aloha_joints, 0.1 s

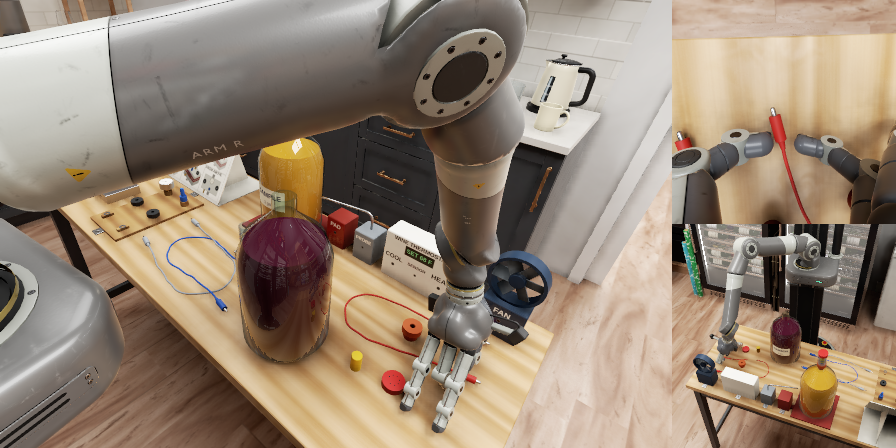R joints 47 69 23 85 -73 48 -166, 547 -368 6, -9 -22 -97, -97 24 3, 21, tips 0 -23 158, 30 122 160, 0 21 160, -30 123 158. Torso joints 868. Base. Camera 53 -359 610, 72 40 -56, 52 -85 6
[0.825, 1.201, 0.404, 1.481, -1.274, 0.832, -2.901, 0.14, 0.000, -0.023, 0.158, 0.030, 0.122, 0.160, 0.000, 0.021, 0.160, -0.030, 0.123, 0.158, 0.868, 0.000, 0.000, 0.000]

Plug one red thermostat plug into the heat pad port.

[0.822, 1.205, 0.403, 1.480, -1.276, 0.830, -2.897, 0.08, 0.000, -0.019, 0.158, 0.030, 0.124, 0.157, 0.000, 0.016, 0.160, -0.030, 0.125, 0.157, 0.868, 0.000, 0.000, 0.000]
